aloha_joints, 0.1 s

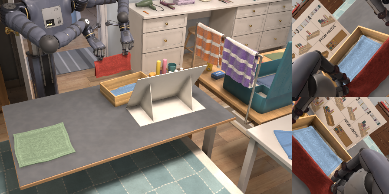R joints 75 -3 -92 111 37 -104 100, 393 125 202, 5 -2 -100, 99 11 4, 0, tips 16 33 124, 23 48 125, 6 44 124, -10 43 56, -22 42 51. L joints 53 88 -68 130 66 -42 20, 428 293 202, 4 -1 -100, -87 50 -4, 0, tips 14 -36 125, 25 -50 126, 8 -52 126, -10 -43 56, -22 -42 51. Torso joints 763. Base. Camera 1757 -912 1004, -58 62 -53, 71 70 3
[0.928, 1.528, -1.179, 2.271, 1.155, -0.735, 0.351, 0.00, 0.014, -0.036, 0.125, 0.025, -0.050, 0.126, 0.008, -0.052, 0.126, -0.010, -0.043, 0.056, -0.022, -0.042, 0.051, 1.315, -0.044, -1.614, 1.939, 0.647, -1.823, 1.752, 0.00, 0.016, 0.033, 0.124, 0.023, 0.048, 0.125, 0.006, 0.044, 0.124, -0.010, 0.043, 0.056, -0.022, 0.042, 0.051, 0.763, 0.000, 0.000, 0.000]

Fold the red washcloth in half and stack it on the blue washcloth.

[0.901, 1.557, -1.202, 2.230, 1.173, -0.666, 0.285, 0.00, 0.019, -0.071, 0.109, 0.018, -0.032, 0.117, 0.004, -0.036, 0.116, -0.010, -0.043, 0.056, -0.021, -0.041, 0.051, 1.274, -0.087, -1.631, 1.871, 0.594, -1.802, 1.741, 0.00, 0.019, 0.063, 0.111, 0.019, 0.033, 0.118, 0.004, 0.032, 0.117, -0.010, 0.043, 0.056, -0.021, 0.042, 0.051, 0.762, 0.000, 0.000, 0.000]
